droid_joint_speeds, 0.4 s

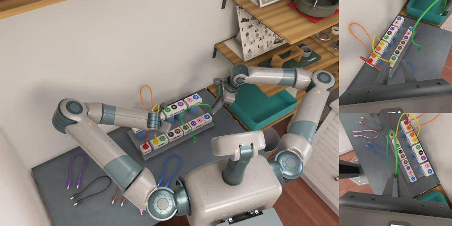R joints 104 52 -99 120 100 -70 -3, 541 -180 327, 10 29 -95, 95 -32 0, 13. L joints 119 36 -127 137 57 -48 75, 531 93 288, 42 -31 -85, -62 -78 -3, 40. Torso joints 800. Base. Camera -345 375 1559, 59 -21 -78, -30 -95 3

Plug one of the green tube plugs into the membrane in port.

[-0.15, -0.08, 0.19, -0.17, -0.10, 0.61, 0.15, 1.00, -0.28, 0.42, -0.03, 0.02, -0.59, 0.46, -0.61, 0.69, 0.000, 0.000, 0.000, 0.000]
